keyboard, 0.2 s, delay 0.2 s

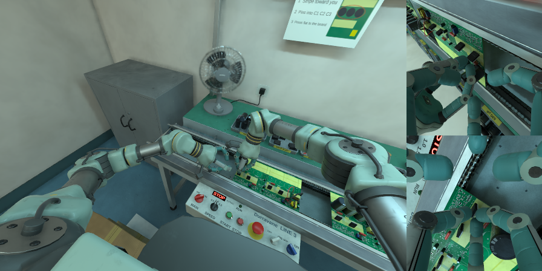R 179 566 393, -18 96 -22, 47 28 84, 5, tips 0 -12 144, 8 6 145, -7 8 145. L 117 545 397, 82 57 -3, -57 81 -9, 36, tips 0 26 133, 23 -13 133, -23 -13 133. Base. Head 22 42. Camera 671, 2 68 73, 100 -3 0

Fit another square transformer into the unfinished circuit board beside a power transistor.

R> z4 thumb 0 -4 2 index 5 1 1 middle -7 2 3
